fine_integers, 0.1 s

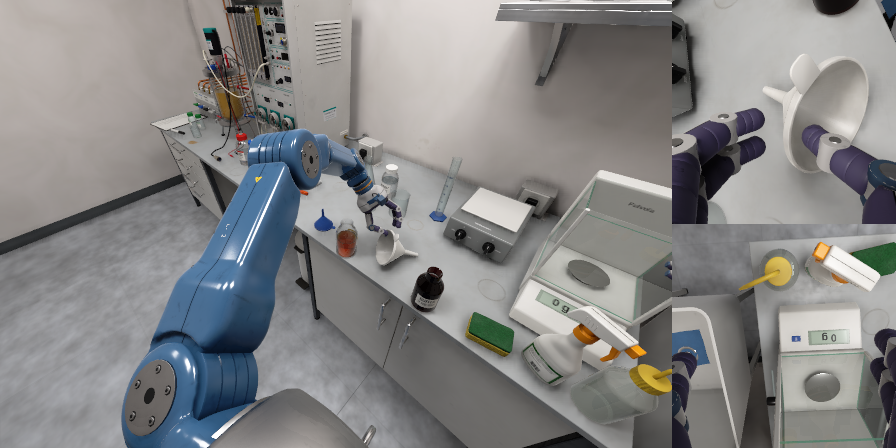R 662 -225 337, 1 0 -100, 0 100 0, 126, tips 0 -75 146, 12 74 147, -12 74 147. L 665 336 109, 19 -58 -79, -87 27 -40, 27, tips 0 22 145, 12 -22 146, -12 -21 147. Camera 138 58 645, 53 52 -67, 69 -72 -1
66207,-22486,33695,-9,31284,9,12610,0,-7488,14559,1151,7362,14675,-1152,7362,14675,66543,33645,10931,15451,-23596,9283,2661,0,2201,14541,1151,-2218,14632,-1151,-2123,14655

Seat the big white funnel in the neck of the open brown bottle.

66229,-22504,33667,-10,31293,13,12610,0,-7487,14560,1152,7360,14675,-1152,7360,14675,66886,32581,9474,15428,-23617,9314,1845,0,1701,14541,1151,-1818,14632,-1152,-1623,14655
